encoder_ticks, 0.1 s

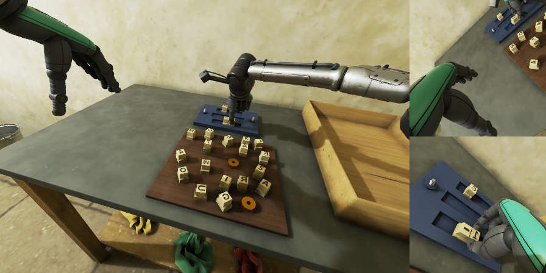R joints 134 30 -118 72 76 -68 70, 749 -226 40, -1 -6 -100, 90 -43 2, 7, tips 17 31 124, 18 60 126, 7 45 62, -10 43 56, -22 41 51. L joints 152 52 -104 103 103 -68 24, 581 139 196, 0 0 -100, -88 48 0, 96, tips 15 12 123, 21 -106 124, 4 -106 125, -13 -107 122, -28 -104 102. Torso joints 76. Base. Head -10 14. Camera 261 -17 325, 79 -18 -59, -17 -98 7
3573,2395,708,2864,2912,1278,2841,7,17,31,124,18,60,126,7,45,62,-10,43,56,-22,41,51,3778,2636,863,3218,3224,1274,2320,96,15,12,123,21,-106,124,4,-106,125,-13,-107,122,-28,-104,102,76,0,0,2048,1929,2210

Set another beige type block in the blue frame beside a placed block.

3572,2394,708,2863,2912,1278,2841,9,17,28,124,19,62,126,7,45,62,-11,42,56,-21,41,52,3778,2636,864,3218,3224,1274,2319,96,15,12,123,21,-106,124,4,-106,125,-13,-107,122,-28,-104,102,76,0,0,2048,1929,2210
